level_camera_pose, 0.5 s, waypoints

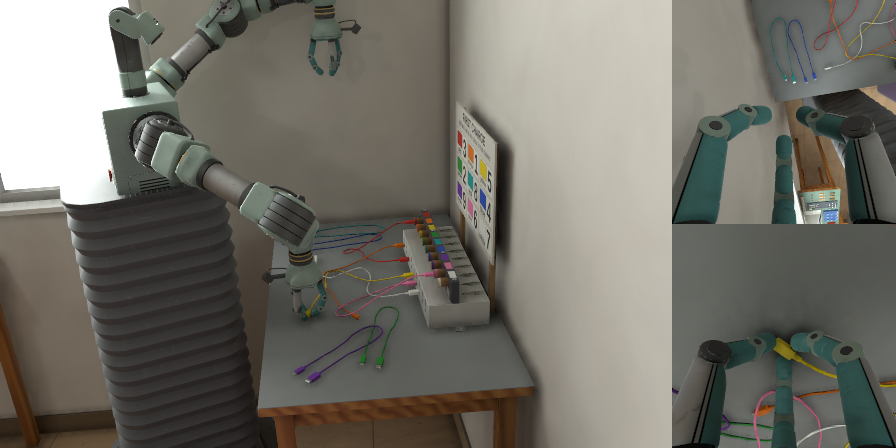R -134 888 1521, 1 100 3, 38 -3 92, 18, tips 0 -18 145, 14 8 145, -14 8 146. L -47 374 2042, 0 100 0, 37 0 -93, 30, tips 0 23 147, 20 -11 147, -20 -11 147. Camera 902, -3 39 92, 100 7 0
R467722630501600503538497592018t500500500i500500500m500500500 L488593761500600500537500407030t500500500i500500500m500500500

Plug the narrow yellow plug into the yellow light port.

R467723631501600504538496592000t500505498i493497497m508496497 L488594761500600500537500407031i501500500
